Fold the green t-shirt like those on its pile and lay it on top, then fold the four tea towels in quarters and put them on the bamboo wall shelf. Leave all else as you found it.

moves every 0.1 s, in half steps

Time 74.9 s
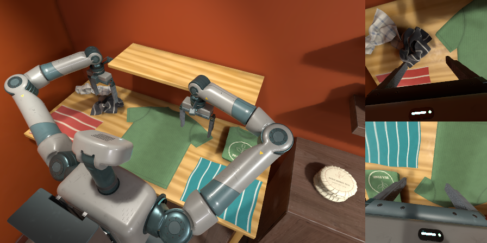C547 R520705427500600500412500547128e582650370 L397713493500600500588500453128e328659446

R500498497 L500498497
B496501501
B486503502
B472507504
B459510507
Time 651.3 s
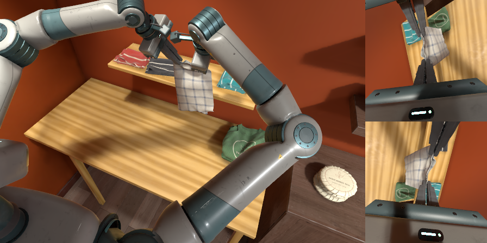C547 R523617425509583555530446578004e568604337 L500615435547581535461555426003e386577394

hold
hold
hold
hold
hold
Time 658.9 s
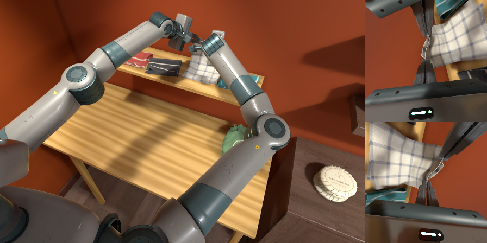C547 R544632481521555581512416554004e561620351 L522625492557555562467584456003e428606387

R496536487483496502500 L481540463488502514500e475502518
R492536480482494501500 L474542455488502514500
R487534477483494500500 L470544451490502512500
R485528473486494500500 L469540447490504510500
R487526468487494498500 L473536445490504510500
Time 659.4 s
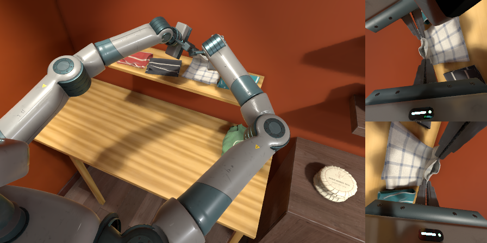C547 R542640477518564575510423564004e561620351 L518634483552564557460577450003e416604394

R487524466487492498500 L476534446490504510500
R485524464487492498500 L477536447491504511500
R485524464489492497500 L477536450493504510500
R483522464490492498500 L476536451495504510500
R481520463492492497500 L474534453497504508500
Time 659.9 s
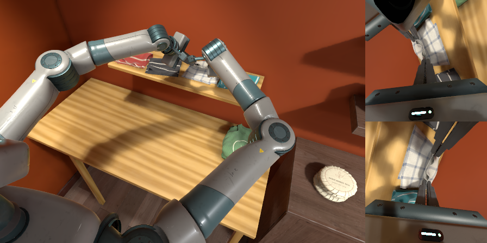C547 R540645470515570570505429570004e564621348 L515642473549570552453571448003e406602398

R480520461492492497500 L477532453497504508500e476496509
R484516466492492497500 L480528458496504507500e483496505
R488510473 L485520467
R492504483496496498500 L489512480497502503500
L493504490
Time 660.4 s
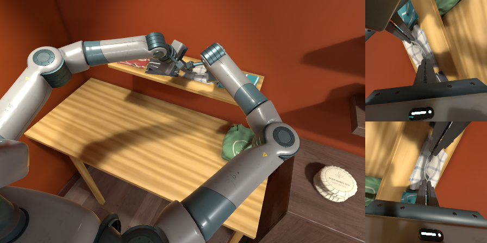C547 R537648464513572568500432573004e566622345 L512647466547573550449568448003e401600400

hold
R494498497
hold
hold
hold
R497498491 L496498496
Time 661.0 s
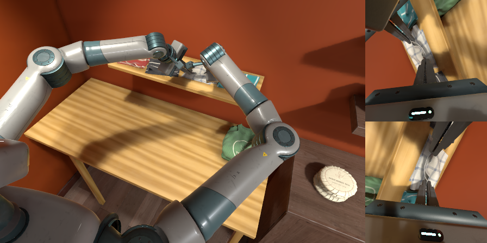C547 R537648464513573568500432573004e566622345 L512647466547573549449568448003e401600400

R496498487
R496498482 L496500496
R495498480 L495500494
R496498479
R496498482 L495500494
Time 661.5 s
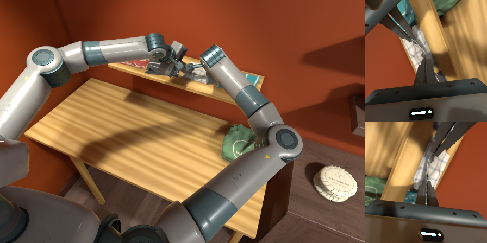C547 R537649461513572568500432573004e568622343 L511648465547573549449568448003e400600400

hold
R496498493
hold
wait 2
R497496494
R497496489
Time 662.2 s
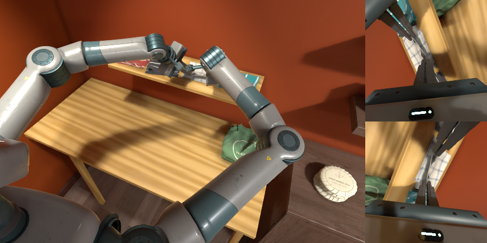C547 R537649459513573568500432573004e569622342 L511648465547573549449568448003e400600400

R498496486
hold
R497498491
hold
hold
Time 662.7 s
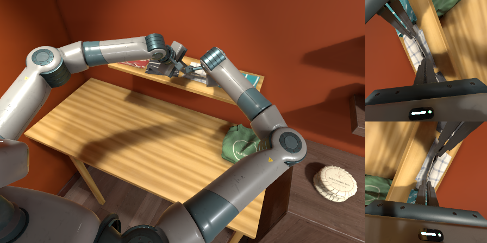C547 R537649458513573568500432573004e569622341 L511648465547573549449568448003e400600400

hold
R497496497500500500514 L497498497500500500513
R496496496 L496498496
hold
R496498496
R496498496 L496498496
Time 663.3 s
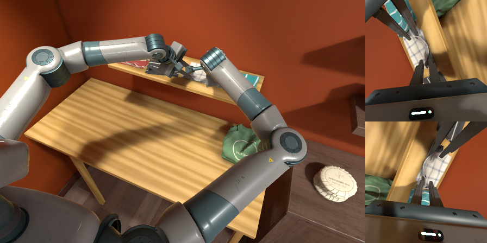C547 R537649457513573568500432573018e570622341 L511648465547573549449568448016e400600400

L496498496
hold
hold
R493490487 L490490487
R492482474 L482482475
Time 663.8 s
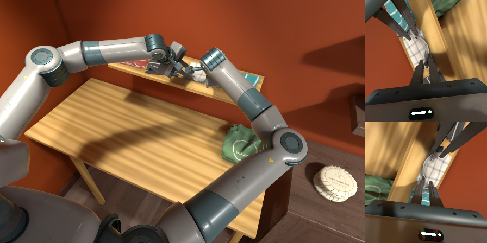C547 R536648456513573567500432573018e570622341 L511648464547573549449568447016e399599400

R487468457 L473468462
R485458443 L466460452
R483450436 L462452448
R486446436 L460450449
R486444439 L462450454e466460493
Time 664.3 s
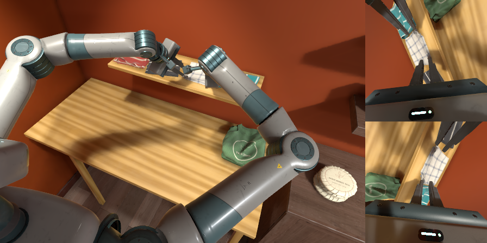C547 R534640446513572568500431573018e573619335 L505640455547573550449569448016e390592400

R488446440 L463452458499500501500
R489452450 L467458465
R490464460 L475468471
R494476476 L484480483
hold
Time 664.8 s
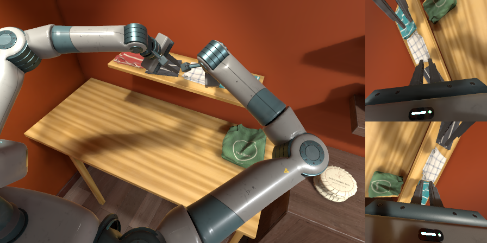C547 R532631436513572568500432573018e575615331 L499632448547573549449568447016e384585398

hold
hold
hold
hold
hold
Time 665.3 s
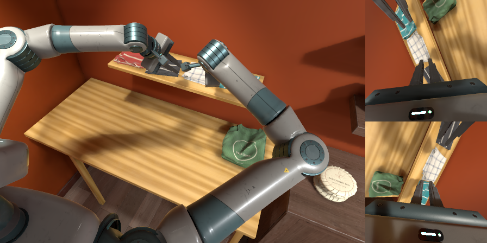C547 R532631436513573568500432573018e575614331 L499632448547573549449568447016e383584398

R495494486500500500540e502496496 L485494490500500500540
R492492471500500500540e506492486 L472490479500500500540
R492488450500500497540 L451486466501500501540
R489486433500498497532 L435484457503502500539
R491486423500498497500 L425484453
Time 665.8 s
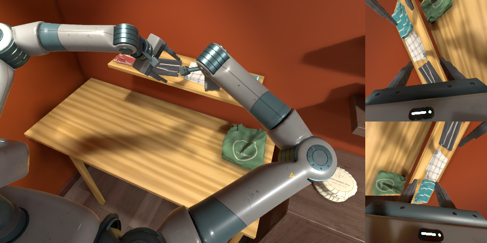C547 R532630429513572568500432573058e577613327 L493630444547573550448568448089e376582398

R494490423 L422486455e424482495
R499494424 L421490457e427482492
R502496424498502504500 L419496461497498500500e427486492
R505500424498508507500 L418498462494496500500
R506504422498514513500 L416502464492492497500
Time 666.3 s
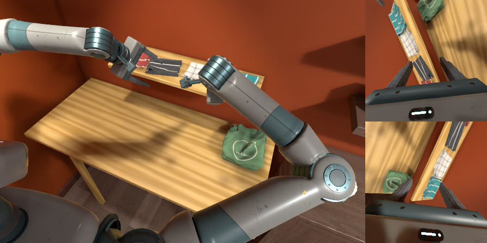C547 R532629411513573568502432573090e582613316 L474629434547573550450568447090e359578396

R511510424498520516500 L413504466489488497500
R513514424498522518500 L412508471489486497500
R519520424498524521500 L412510473487486495500
R522524427498524521500 L414514476487486495500e428508488
R519522438498522518500 L427514481490488495500e437508488
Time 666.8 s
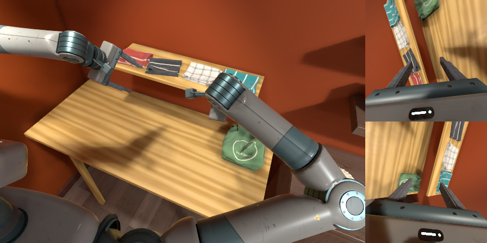C547 R536633395514575565524434571090e586616303 L456631428545575548458565437090e342578394

R516518452498516513500 L442512486493492498500
R508510471498510507500 L465508492496494498500
hold
L494500497
hold
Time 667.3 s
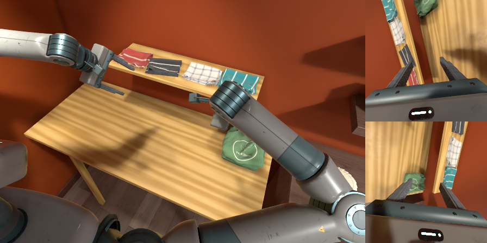C547 R538635391514576564531436570090e588618297 L451633427544576548461564434090e336579392

hold
hold
hold
hold
hold
hold
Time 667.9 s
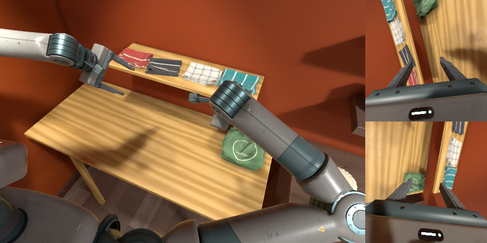C547 R538635391514576563531436570090e588618297 L451632427544576548461564434090e336579392

hold
hold
hold
hold
hold
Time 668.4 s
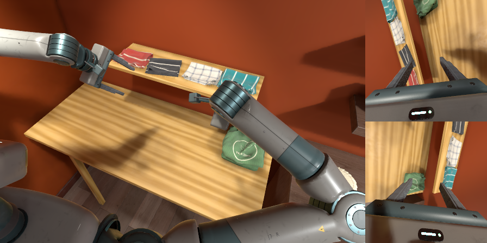C547 R538635391514576563531436570090e588618297 L451632427544576548461564434090e336579392

done
